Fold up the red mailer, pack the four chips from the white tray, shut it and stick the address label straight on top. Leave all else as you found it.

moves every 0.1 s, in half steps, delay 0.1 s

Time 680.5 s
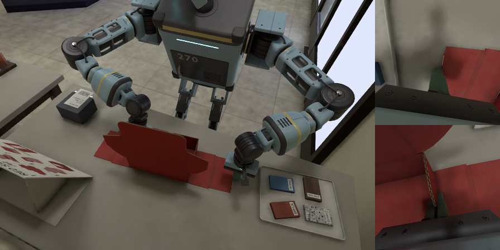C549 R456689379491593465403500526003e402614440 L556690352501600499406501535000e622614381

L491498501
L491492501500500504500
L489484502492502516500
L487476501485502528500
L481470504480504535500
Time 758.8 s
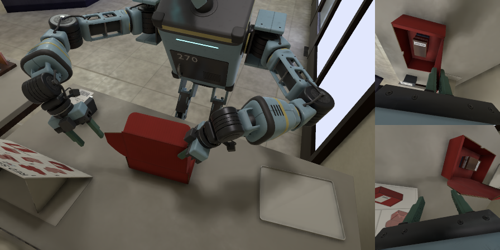C549 R426649365542590486590461519066e395597449 L502645349448585513473498404006e599610372

R516500513
R519502516
R519502516500498500500
R520502514496492500500
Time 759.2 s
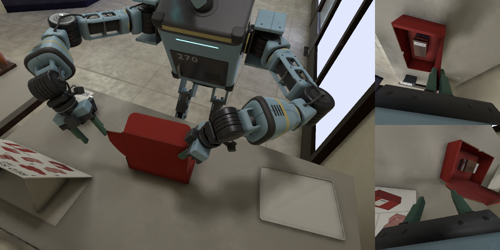C549 R429649368541590486590462519064e393597451 L502645348449585513473498404006e600610372

R523500513492482499500
R528500511487474499500
R531500508485468501500
R533502504482468502500
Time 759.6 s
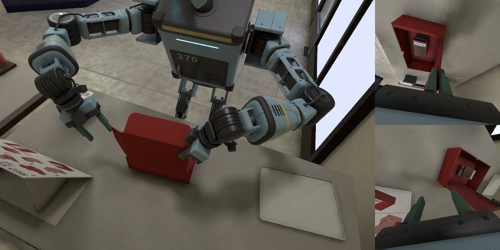C549 R432649371543589486588463532065e392597454 L502645348449585513473498404006e600610372

R535504505482468502500e500500500
R535502503482466502500
R536500501482466502500
R538498496482466502500
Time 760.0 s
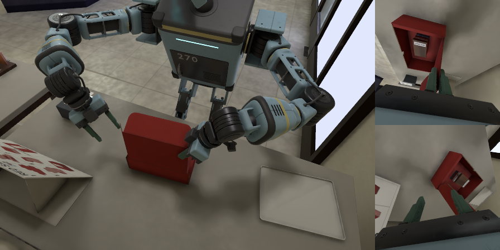C549 R439649372545588485577471556065e392598454 L502645348448585513473498404006e600610373

R540498490482468502500
R543496484482468502500
R542494480481468504500
R538494478481468504500
